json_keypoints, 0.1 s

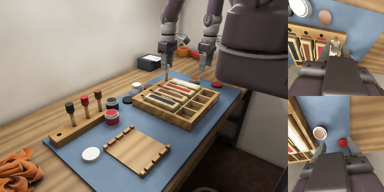R 342 -319 918, 1 0 -100, 0 -100 0, 70. L 473 -162 936, 0 0 -100, 1 -100 0, 38. Base. Camera -7 579 1276, 56 -66 -50, -77 -64 -2
{"right": {"points": [341.7, -318.4, 1038.4, 342.1, -273.5, 918.2, 342.6, -363.9, 918.5]}, "left": {"points": [473.0, -162.1, 1056.0, 473.5, -191.1, 936.0, 472.9, -133.3, 935.9]}, "base": [0.0, 0.0, 0.000]}

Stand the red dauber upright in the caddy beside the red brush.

{"right": {"points": [341.7, -318.4, 1038.3, 342.2, -273.5, 918.2, 342.6, -363.9, 918.5]}, "left": {"points": [473.2, -161.5, 1080.9, 473.5, -190.3, 960.9, 472.9, -132.6, 960.9]}, "base": [-0.1, 0.1, 0.000]}
